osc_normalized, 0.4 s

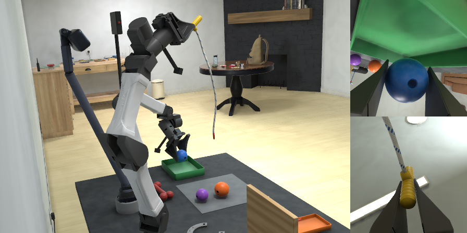R 249 -165 679, 73 44 53, -50 87 -4, 17. L 276 329 57, 41 -62 -67, 80 59 -5, 59. Camera -27 -1391 704, 16 96 -24, 98 -18 -6

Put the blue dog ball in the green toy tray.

[0.000, 0.000, 0.000, 0.000, 0.000, 0.000, 0.82, -0.033, -0.025, -0.192, -0.014, -0.026, -0.082, -0.30]
